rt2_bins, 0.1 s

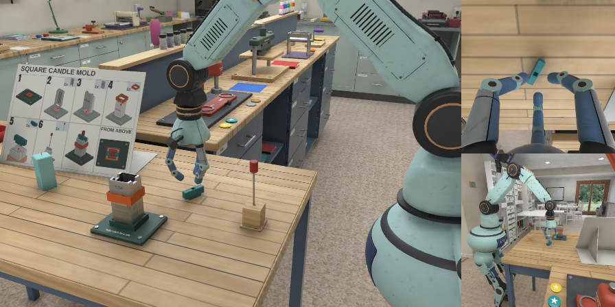R 508 -25 60, 0 0 -100, 87 -49 0, 37, tips 0 -27 147, 23 13 146, -23 13 146. Base. Camera 75 789 507, 35 -85 -39, -93 -38 0

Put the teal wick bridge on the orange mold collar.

0 127 129 124 128 128 133 189 128 128 128 128 128 128 128 128 128 128 128 128
